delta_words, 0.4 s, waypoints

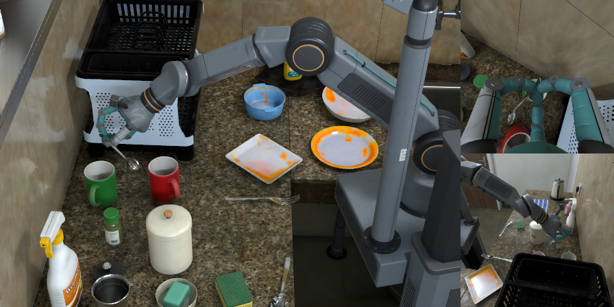R -307 1176 1452, -77 63 -11, -7 9 99, 0, tips 0 -10 132, 8 4 130, -3 3 130. Camera 1402, 0 64 76, 100 0 0

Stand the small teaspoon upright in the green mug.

R left 66 up 10 tipaway 12 ccw 13 tipleft 15t500511492i486493489m514491487
